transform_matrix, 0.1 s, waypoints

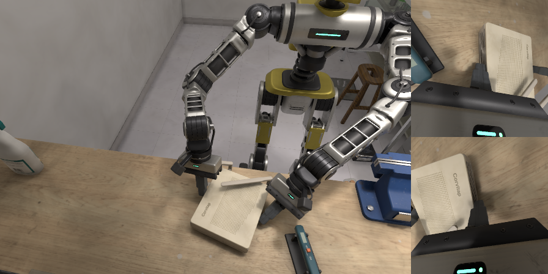R 570 -325 19, 31 11 -94, -21 -96 -18, 0. L 621 -145 11, 41 -53 -74, -46 -82 33, 0. Camera 936 -241 675, -66 -13 -74, -17 98 -2
right matrix: 0.926 -0.212 0.312 0.570 -0.256 -0.961 0.107 -0.325 0.277 -0.179 -0.944 0.019; gripper: 0.000
left matrix: 0.784 -0.463 0.414 0.621 -0.207 -0.823 -0.529 -0.145 0.585 0.329 -0.741 0.011; gripper: 0.000

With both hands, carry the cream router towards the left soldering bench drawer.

right matrix: 0.928 -0.198 0.316 0.566 -0.250 -0.959 0.132 -0.340 0.277 -0.202 -0.939 0.015
left matrix: 0.781 -0.475 0.405 0.622 -0.207 -0.809 -0.549 -0.131 0.589 0.345 -0.731 0.008
